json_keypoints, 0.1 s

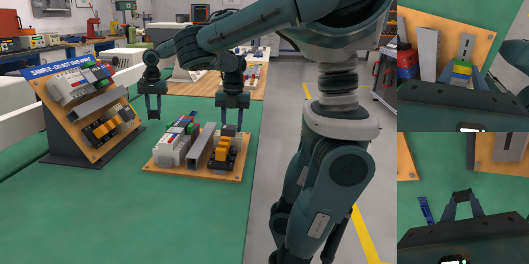R 599 -217 54, 0 0 -100, 98 19 0, 31. L 273 -94 58, 0 1 -100, -100 1 0, 41. Base. Camera 171 865 420, 21 -91 -37, -98 -22 0
{"right": {"points": [599.1, -217.2, 174.0, 573.9, -222.3, 54.0, 624.0, -212.7, 54.0]}, "left": {"points": [272.6, -94.8, 177.5, 242.1, -93.8, 57.5, 303.1, -94.4, 57.5]}, "base": [0.0, 0.0, 0.000]}

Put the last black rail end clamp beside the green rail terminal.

{"right": {"points": [599.1, -216.4, 204.0, 578.1, -220.4, 84.0, 619.4, -212.6, 83.9]}, "left": {"points": [272.4, -94.1, 178.4, 246.4, -93.0, 58.5, 298.3, -93.5, 58.4]}, "base": [0.0, -0.1, 0.000]}
